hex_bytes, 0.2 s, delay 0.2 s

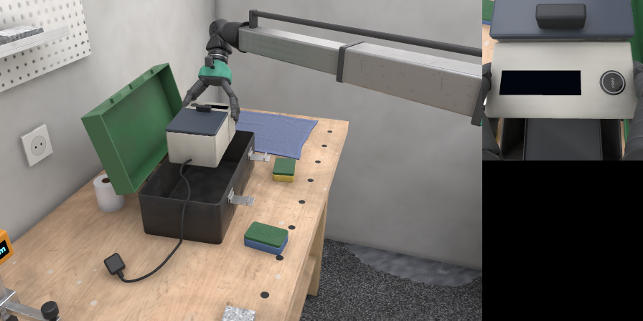R -94 468 1098, -14 77 -62, -98 -1 20, 124, tips 20 -71 146, 18 69 147, -18 69 145, -18 -71 145. Camera 691, -1 49 87, 100 1 0

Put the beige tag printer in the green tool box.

7547FD8D48057F4803235800800800800800800800800800800800800
